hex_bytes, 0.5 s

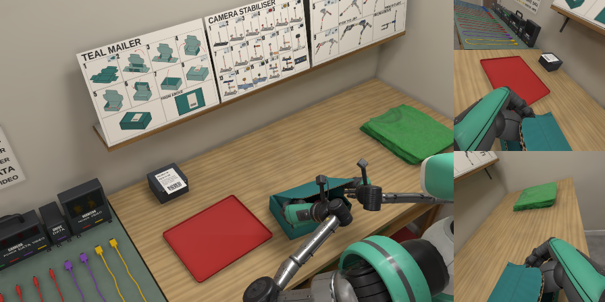R 381 1040 995, -55 60 58, 81 22 55, 0, tips 16 40 124, 22 54 125, 4 52 125, -13 49 122, -27 51 109. L 188 1040 908, -5 59 81, 96 -21 21, 0, tips 15 -39 125, 20 -53 126, 4 -53 126, -13 -51 122, -28 -49 109. Base. Camera 2019, -1 66 75, 100 2 0

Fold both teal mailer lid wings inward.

74D80E81E8148FE7B8FFF8008008008008008008008008008008008008008008007447E68257ED8DD846FF2800800800800800800800800800800800800800800800800800800
